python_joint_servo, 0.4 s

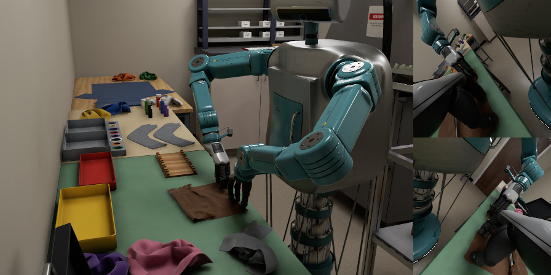R joints 87 47 -123 123 70 -23 -13, 305 -101 16, 1 3 -100, -1 100 3, 42, tips 13 19 124, 21 76 125, 4 76 125. L joints 71 45 -105 124 57 -36 -2, 299 60 16, 1 -3 -100, -4 100 -3, 42, tips 13 -19 125, 21 -76 125, 4 -76 125. Torso joints 342. Base. Camera 712 1114 589, -27 -91 -31, -96 28 0
right.servo_j([1.524, 0.821, -2.151, 2.140, 1.217, -0.405, -0.224])
right.gripper.move(0.042)
right.move_thumb(0.013, 0.019, 0.124)
right.move_index(0.021, 0.076, 0.125)
right.move_middle(0.004, 0.076, 0.125)
left.servo_j([1.238, 0.779, -1.826, 2.157, 1.002, -0.631, -0.040])
left.gripper.move(0.042)
left.move_thumb(0.013, -0.019, 0.125)
left.move_index(0.021, -0.076, 0.125)
left.move_middle(0.004, -0.076, 0.125)
torso.move(0.342)
base.move(0.000, 0.000, 0.000)

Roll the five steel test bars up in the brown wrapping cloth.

right.servo_j([1.507, 0.844, -2.164, 2.160, 1.193, -0.391, -0.238])
right.gripper.move(0.045)
right.move_thumb(0.019, 0.017, 0.125)
left.servo_j([1.195, 0.799, -1.820, 2.189, 0.938, -0.637, 0.007])
left.gripper.move(0.044)
left.move_thumb(0.021, -0.017, 0.125)
